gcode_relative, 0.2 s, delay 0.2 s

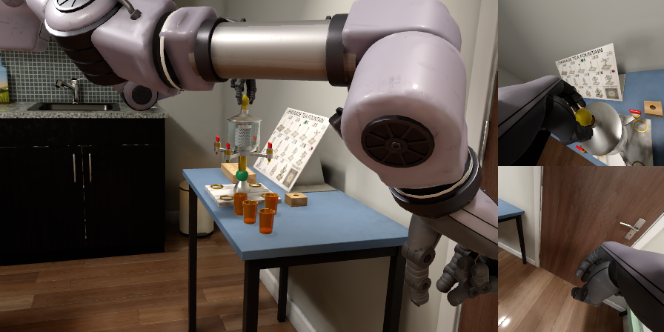R 467 -707 236, 3 26 -96, 100 2 4, 19, tips 14 30 125, 22 64 125, 5 63 125, -11 40 66, -27 38 60. L 630 402 328, 1 -1 -100, -75 -66 0, 39, tips 15 -20 124, 23 -74 126, 5 -73 126, -11 -40 66, -27 -38 59. Base. Camera 160 -1033 440, 32 92 -21, 95 -32 3

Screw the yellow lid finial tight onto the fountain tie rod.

T2 G91 G1 X-0.4 Y-0.1 Z0.6 A0.2 B0.4 C23.6 S38.8
